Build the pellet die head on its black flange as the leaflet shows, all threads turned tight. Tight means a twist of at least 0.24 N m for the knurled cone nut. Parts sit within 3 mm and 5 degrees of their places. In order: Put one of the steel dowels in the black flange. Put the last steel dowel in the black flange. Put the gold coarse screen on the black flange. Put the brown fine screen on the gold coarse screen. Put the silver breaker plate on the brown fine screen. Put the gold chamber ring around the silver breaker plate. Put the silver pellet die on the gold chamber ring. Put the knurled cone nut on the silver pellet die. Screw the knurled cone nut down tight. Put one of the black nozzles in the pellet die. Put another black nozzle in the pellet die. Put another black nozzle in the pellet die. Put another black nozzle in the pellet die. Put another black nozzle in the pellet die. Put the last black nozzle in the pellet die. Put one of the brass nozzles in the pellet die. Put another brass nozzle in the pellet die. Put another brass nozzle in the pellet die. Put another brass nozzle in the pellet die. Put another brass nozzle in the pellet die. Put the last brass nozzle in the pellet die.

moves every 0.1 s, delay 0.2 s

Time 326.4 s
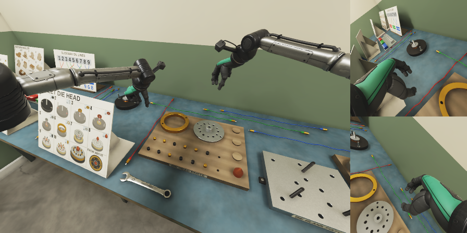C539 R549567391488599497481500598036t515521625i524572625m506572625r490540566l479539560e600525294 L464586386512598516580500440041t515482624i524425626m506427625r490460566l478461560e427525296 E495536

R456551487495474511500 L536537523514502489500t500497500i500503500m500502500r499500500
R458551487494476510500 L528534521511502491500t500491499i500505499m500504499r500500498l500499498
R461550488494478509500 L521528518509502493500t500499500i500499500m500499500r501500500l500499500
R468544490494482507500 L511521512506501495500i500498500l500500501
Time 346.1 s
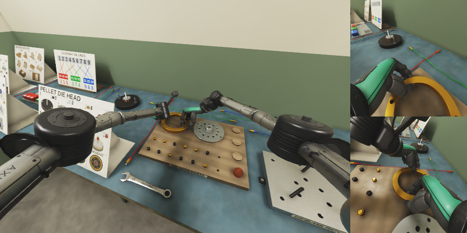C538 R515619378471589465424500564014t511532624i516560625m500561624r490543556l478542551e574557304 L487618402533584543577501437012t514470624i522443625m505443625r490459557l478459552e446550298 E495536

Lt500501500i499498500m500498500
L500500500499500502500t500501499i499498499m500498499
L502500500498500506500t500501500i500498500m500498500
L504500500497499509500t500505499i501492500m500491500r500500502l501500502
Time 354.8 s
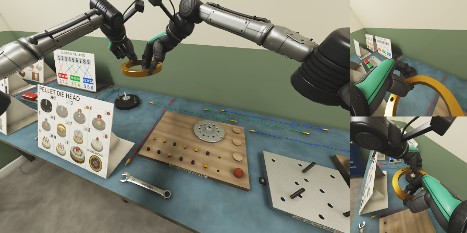C539 R478541370464589474442501582014t514531624i525561626m504560625r490543556l478542551e569517305 L457540399528591531560508421011t514469624i529443624m509442625r490457556l478458551e418524291 E495536

hold
Lt511458477i502518492
hold
hold
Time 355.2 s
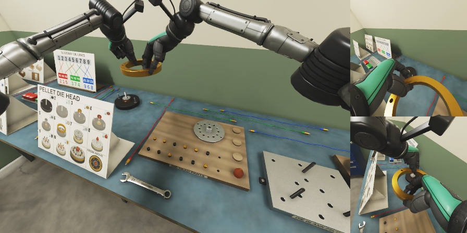C539 R478541370464589473442501582014t514531624i525561626m504560625r490543556l478542551e569517305 L457540399528591531559509420012t511468623i518441624m507442625r490457556l478458551e418524291 E495536

Li498519491m497517491
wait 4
Lt510458476
Ri495472486m501483492
B501503499
B502509495
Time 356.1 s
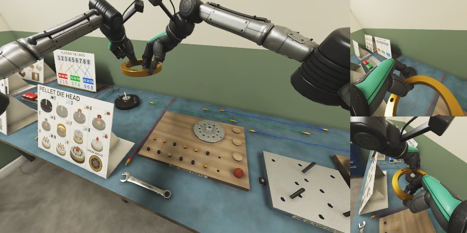C539 R478541370464589473442501582014t514531624i525561626m504560625r490543556l478542551e569517305 L457540399528591531559509420012t513468624i522441625m509442625r490457556l478458551e418524291 E495536

Rt511543476i498474488m500484492 B504518491
L496498499t511458476m496518490 B505526487
B507533484
B508539481
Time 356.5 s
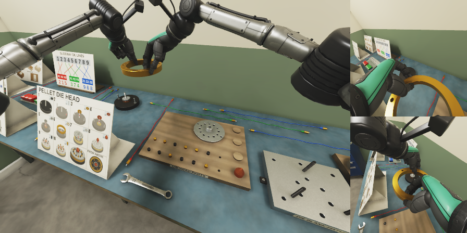C539 R478541370463589474442500582014t513532624i521561626m506560625r490543556l478542551e567517305 L457540399528591531559509420012t514468624i522441625m509442625r490457556l478458551e416524292 E495536

B510546477
B511552474
B513557471
B514562469
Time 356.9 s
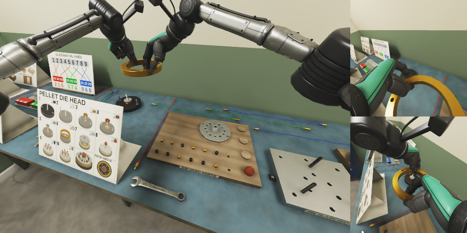C539 R478541370464589473442500581013t514532624i520561626m507560625r490543556l478542551e569517305 L457540399528591531559509420012t514468624i522441625m510442625r490457556l478458551e417524291 E495536

B516566467
Lm495519489 B516569465
B517572464
B517574463
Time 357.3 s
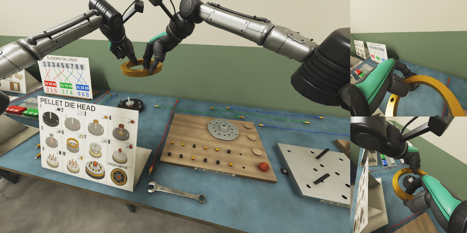C539 R478541370464589474442500581013t514532624i520561626m507560625r490543556l478542551e569517305 L457540399528591531559509420012t514468624i522441625m510442625r490457556l478458551e417524292 E495536

B518575463
B517574463
B517574463
B517572463
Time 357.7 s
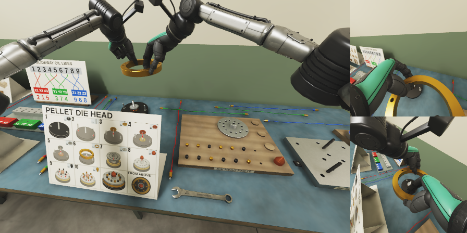C539 R478541370464589473442501581013t514532624i520561626m507560625r490543556l478542551e569517305 L457540399528591531559509420012t514468624i522441625m509442625r490457556l478458551e418524292 E495536

B517570465
B515567467
R503498499 B514563469
Lt512458476i498518492 B513558470
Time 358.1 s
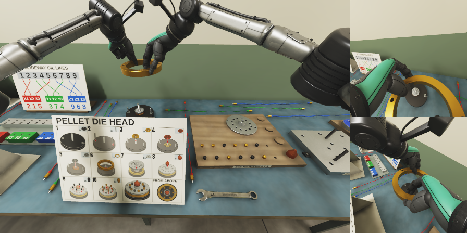C539 R478541370464589473442501581013t514532624i520561626m507560625r490543556l478542551e570517305 L457540399528591531559509420012t514468624i522441625m509442625r490457556l478458551e418524292 E495536

B512553473
B510548476
B509541480
B508534483
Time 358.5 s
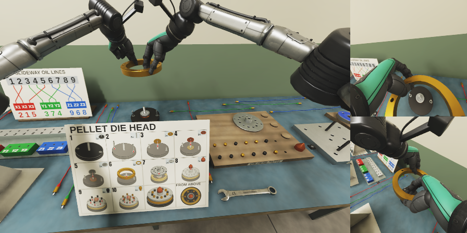C539 R478541370464589473442501581013t514532624i520561626m507560625r490543556l478542551e568517305 L457540399528591531559509420012t514468624i522441625m508442625r490457556l478458551e416524292 E495536

B506527487
B504520490
Li499518492m496520488 B502512494
hold
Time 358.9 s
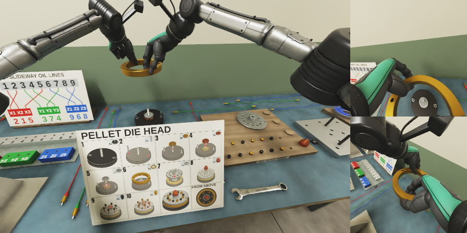C539 R478541370464589473442501581013t514532624i520561626m507560625r490543556l478542551e570517305 L457540399528591531559509420012t514468624i522441625m508442625r490457556l478458551e418524291 E495536

hold
hold
hold
L499497498500499500500
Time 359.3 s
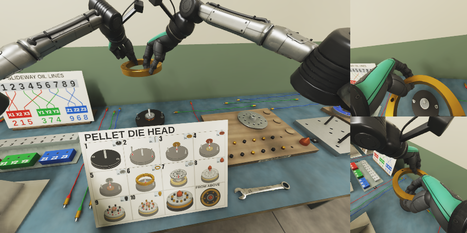C539 R478541370464589473442501581013t514532624i520561626m507560625r490543556l478542551e569517305 L457540399528591531559509420012t515468624i524441625m509442625r490457556l478458551e418524291 E495536

hold
hold
hold
hold
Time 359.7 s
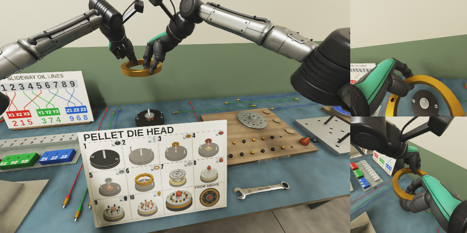C539 R478541370464589473442501581013t514532624i520561626m507560625r490543556l478542551e569517305 L456540399528591531559509420012t515468624i524441625m509442625r490457556l478458551e417524291 E495536

R502497498 L501497497500500500500
R501501498e499511503 L500501498t512457475i496517492m496521487e501510502
R500507498e499525506 L500507498e502522505
R500516499e499535508 L500515499e502532507
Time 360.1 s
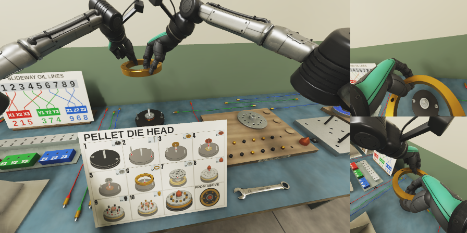C539 R478541370464589473442501581013t514532624i520561625m507560625r490543556l478542551e569517305 L456540398528591530559509420012t515468624i524441625m509442625r490457556l478458551e417524291 E495536

R501521500e499540508 L500520500i498518492m498520488e501538507
R501525499e500542508 L501524500e501540507
R501525498499500500500e500539507 L501523499m499519489e501537506
R501519497e500530506 L501517497e501529506
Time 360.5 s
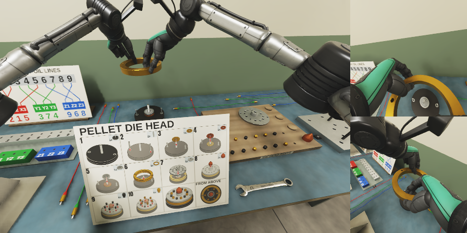C540 R479541369464589473442501581013t514532624i520561625m507560625r490543556l478542551e569523306 L456541397528591530559508420012t515468624i522440625m506442625r490457556l478458551e418529292 E495536

R500515497e500527506 L501514497m500517490e501526506
R500516497e500529506 L501515497m502515492e501528507
R500518497e500530507 L501517498m503514493e501529507
R501519498e500530507 L501517499e501529507
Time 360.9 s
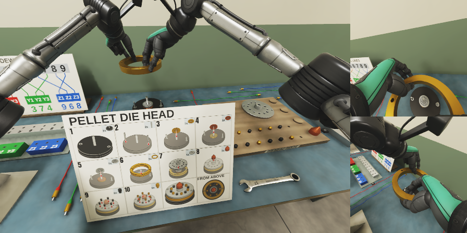C541 R479542366464589473442501581013t514532624i520561625m507560625r490543556l478542551e570529305 L457542394528591530559508420011t515468624i522440625m502442624r490457556l478458551e418534291 E495536

R501518498e500529507 L501516499t511458476m501517491e501528507
R501518497e500530507 L501517498500499500500e501529507
R501516497e500528507 L500515497e501529508
R501519497e500531508 L500517497t510458476m502516492e501531508
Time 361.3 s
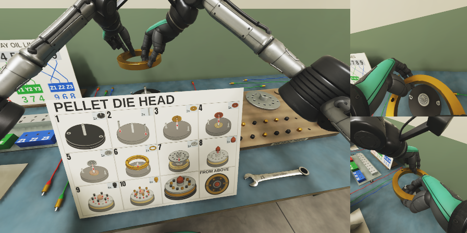C543 R479542362464589473442501581013t514532624i520561626m507560625r490543556l478542551e570532304 L457542390528591530559508419011t516468623i523440625m503442625r490457556l478458551e418537289 E495536

R500518497e499531508 L501517498e501531508
R501519497e499532508 L501517498e502532509
R501517497e498531508 L501515498e502531509
R501517497e498532509 L500515497e503532509
